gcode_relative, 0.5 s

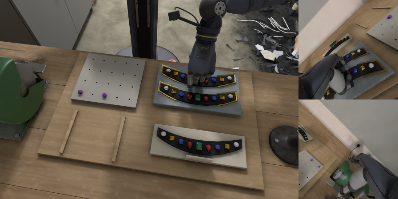R 451 -292 343, 0 0 -100, 100 0 0, 96, tips 15 -12 123, 21 106 124, 4 106 125, -13 107 122, -28 104 102. L 476 167 34, -1 0 -100, -98 21 1, 6, tips 18 -32 106, 18 -61 108, 7 -44 67, -10 -41 60, -21 -41 53. Camera 863 32 585, -50 0 -87, 0 100 0

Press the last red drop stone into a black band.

T2 G91 G1 X0.2 Y-0.4 Z-1.0 A0.0 B0.0 C0.0 S0.0
T2 M100 (thumb) -0.2 -1.9 -0.1
T2 M100 (index) 0.3 4.0 -2.0
T2 M100 (middle) 0.0 -1.0 -2.1
T2 M100 (ring) -0.9 -1.0 -2.0
T2 M100 (little) -0.5 0.8 0.0
